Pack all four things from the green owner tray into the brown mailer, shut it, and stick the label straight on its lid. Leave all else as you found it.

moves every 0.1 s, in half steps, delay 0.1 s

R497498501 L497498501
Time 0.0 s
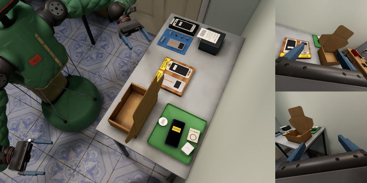C563 R398705283599514495496492400110e275801297 L494691411554526420425471440110e470736565

B500503498
B501512492
B503524483
B505535475
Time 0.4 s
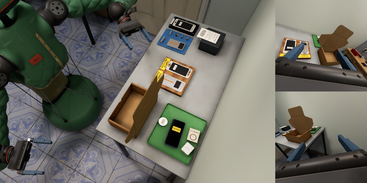C563 R397705284599514494495493400110e274801299 L495690410552526419424472442110e473736566

B506545469
B507552464
B508557459
R498498499 B508560457
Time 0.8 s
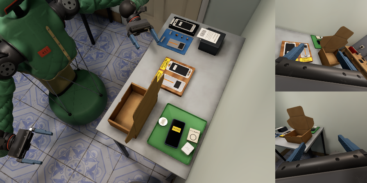C563 R394705294598514484485492401110e274801318 L505691410544526414419471450110e495736567

B508561457
B509561457
B508556461
B507551464
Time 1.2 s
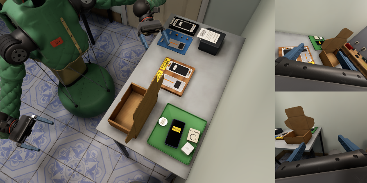C563 R391705307594514470471492405110e276801352 L517691406531526409412471462110e534736561

B505542470
B504531479
B502520487
B501509494
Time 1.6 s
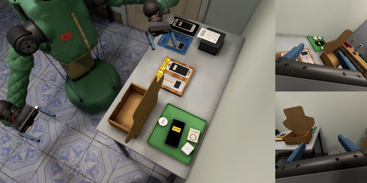C563 R391705314592514464465492407110e278802366 L523691405525526407410471468110e548736558

hold
hold
hold
hold
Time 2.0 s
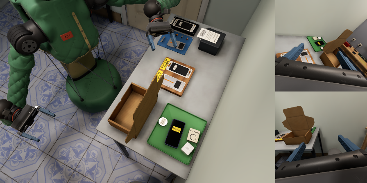C563 R390705314592514463464492407110e278802368 L523691404525526407410471468110e551736557

hold
hold
hold
L500506506496506499467
L502516513491510497500
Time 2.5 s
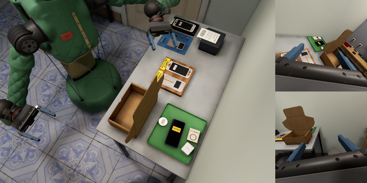C563 R390705314592514463464492407110e278801368 L523691404525526407410471468110e551736558

L503526522487516495500
L502530524485520495500
L503532527486520493500
L503534527486520493500
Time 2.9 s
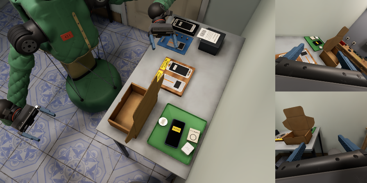C563 R390705315592514463464492407110e278801368 L524696408514517403406472481107e545732575

L504536525486520493500
L504536525488518491500
L504532523491516490500
L504526518494514494500
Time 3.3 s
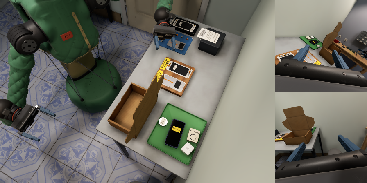C563 R390705315592514463464492407110e278801368 L525704413501507400403476497077e538718592

L504524518494512494500
L507528517495512492500
L512536515493516491500
L515530512493514491500
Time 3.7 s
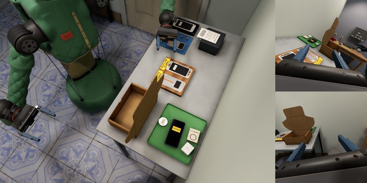C563 R390705314592514463464492407110e278801368 L527711416491502400402482508077e536709597

L512518507496510492500
L510510502498506495500
L508504496498506495500
L510502491498506493500
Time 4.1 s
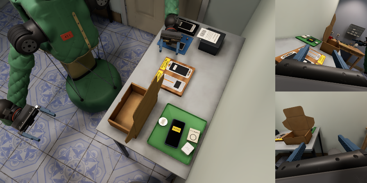C563 R390705314592514463464492407110e278801368 L530716417483499401402488517077e536707596

L512496483498508493500e514536473
L513494475498510493500e519540464
L515492469499510491500e522544457
L517486459498510487500e527544450
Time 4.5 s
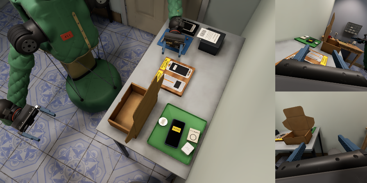C563 R390705315592514463464492407110e278801368 L533716413477498403403493523077e539713592

L516482449498512482500e532548435
L517478434501514479500e538552412
L521478418504516476500e542564390
L521478408506514472500e542560379
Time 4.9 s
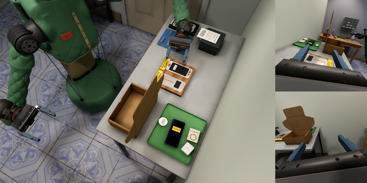C563 R390705315592514463464492407110e278801368 L537713401468501405406505532077e545723578

L519482401510512472500e540550366
L514486397515508471500e537530362
L511492400519506471500e534502365
L505498398523504472500
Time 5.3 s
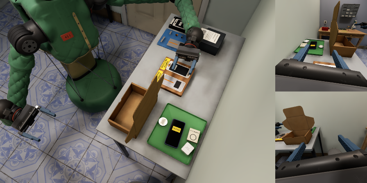C563 R391705314592514463464492407110e278801367 L542710380460516410412520542077e554732551

L501506396527500473500
L497514403527496478500
L492520410531496479500
L489526417534494483500
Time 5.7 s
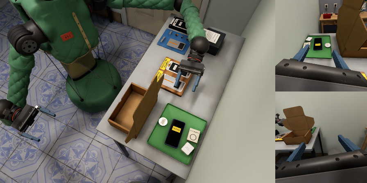C563 R390705314592514463464492407110e278801368 L543712357464540416417528548077e560726524

L486530421535492485500
L486532427534492489500
L483532434533490491500
L482532438534490493500
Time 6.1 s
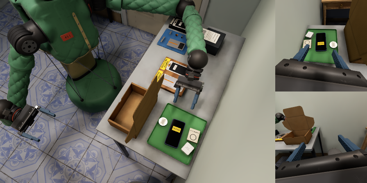C563 R390705314592514463464492407110e278801368 L541719339473563427418524551077e561717501

L482532445536488494500
L482532449536488496500
L482530451535486498500
L481532453534486500500
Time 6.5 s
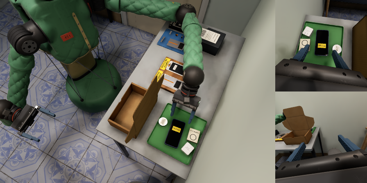C563 R390705314592514463464492407110e278801368 L537726326481581445414514550077e557709479

L481528459532486501500
L483526466527486501500
L487516476519488500500
L493508489511494500500
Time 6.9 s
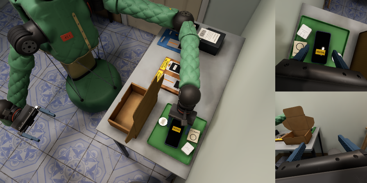C563 R390705314592514463464492407110e278801368 L533733316485592464409502542077e550704460

hold
hold
hold
hold
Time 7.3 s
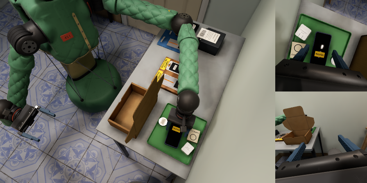C563 R390705314592514463464492407110e278801368 L532735314486594468408500540077e549703457

hold
L501496503
L501494504
hold
L501494504
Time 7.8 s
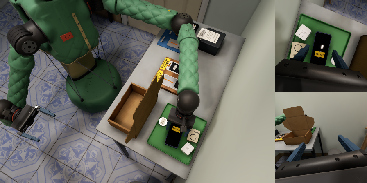C563 R390705314592514463464492407110e278801368 L532734314486594468408500540077e549703457

hold
hold
L499508504
L496520505
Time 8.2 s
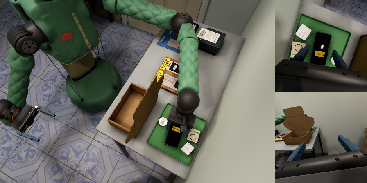C563 R390705314592514463464492407110e278801368 L532734315486594468408500540077e549703457

L498526506
L499528504
L499526504e496510492
L499524504e496508492
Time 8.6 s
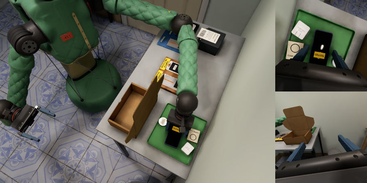C563 R390705314592514463464492407110e278801368 L532741315486594468408500540077e549706458

L501514503e495510490
L501512503e494514487
hold
hold
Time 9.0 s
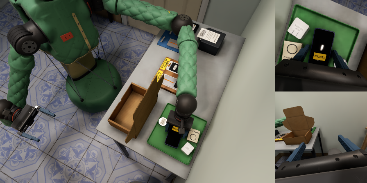C563 R390705314592514463464492407110e278801367 L532745315486594469408500540077e549707458

L499496504500500500494
hold
hold
L501496503500500500494
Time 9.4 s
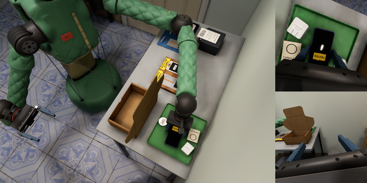C563 R390705314592514463464492407110e278801368 L532745315486594469408500540071e549707458

hold
L499496502500500500494
hold
hold
hold
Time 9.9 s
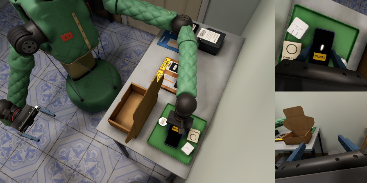C563 R390705314592514463464492407110e278801368 L532745315486594469408500540067e549707458

hold
L501480503
L502462505
L507454522
L514454543
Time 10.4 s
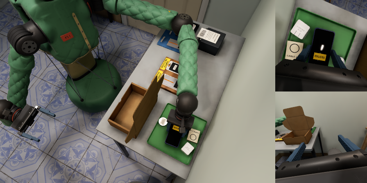C563 R390705314592514463464492407110e278801368 L532740316486594469408500540067e549705458

L524458568
L528464589
L529470602500502500500
L524474604
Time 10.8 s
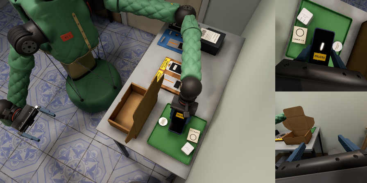C563 R390705314592514464464492407110e278801368 L537732331487594468408500540067e555702471

L516480608500502500500
L509484610
L504486612499504502500
L496490611
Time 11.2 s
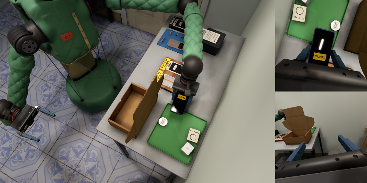C563 R390705314592514463464492407110e278802368 L540729354486594468409501541067e560702492

L484494609502502501500
L471494609502502501500e505500591
L459492602502504501500e502496584
Re503500497 L445490593e499498572
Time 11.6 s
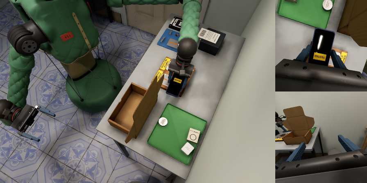C563 R390705314592514463464492407110e278801368 L536728378486594469410501543067e563703514

L426486575e498500546
L411480557502504501500e499494525
L401470526
L397468497
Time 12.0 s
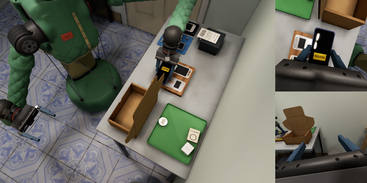C563 R390705314592514463464492407110e278801368 L517723392485594469411500545067e562700526

L398472470500504500500
L404476448
L417482430499504502500e495486390
L429486419
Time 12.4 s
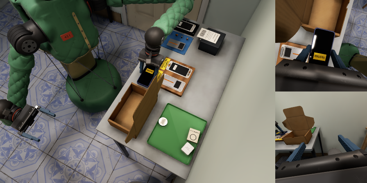C563 R390705314592514463464492407110e278801368 L499719384484594470412500547067e563698512

L440494414
L447500411498502499500
L457504414498504499500
L468504423
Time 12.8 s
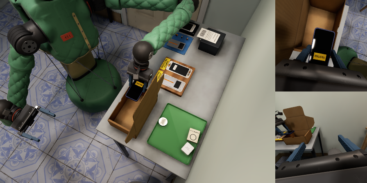C563 R390705314592514463464492407110e278802368 L486719364484594471412500548067e560696488

L479504441
L487502466
L495500485
hold
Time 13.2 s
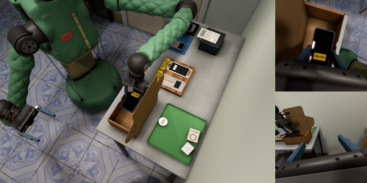C563 R390705314592514463464492407110e279801367 L482721353483594470413500549067e556696474

L501496503500502500500
hold
hold
L501512504
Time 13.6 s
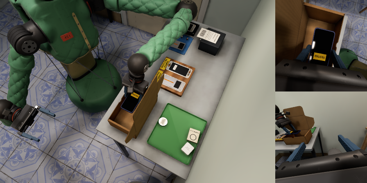C563 R390705314592514463464492407110e278801367 L482721352483594471413500550067e556696473

L501528504
L501548504499498502500e502528507
L501560504e501532504
Re503500499 L501564504e501536504
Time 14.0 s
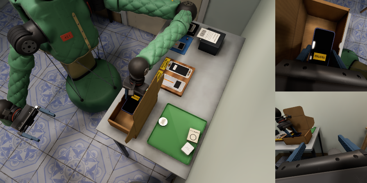C563 R390705314592514463464492407110e278801368 L482729352483594470413500549067e556700474

L501562504
L501552503
L499532502
L499522502498500499500
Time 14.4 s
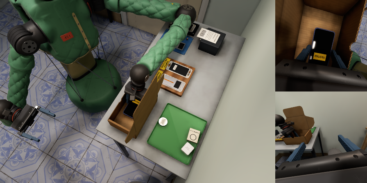C563 R390705314592514463464492407110e278801367 L482742353483594470413499549067e556706476

L501510503
L501502504
hold
hold
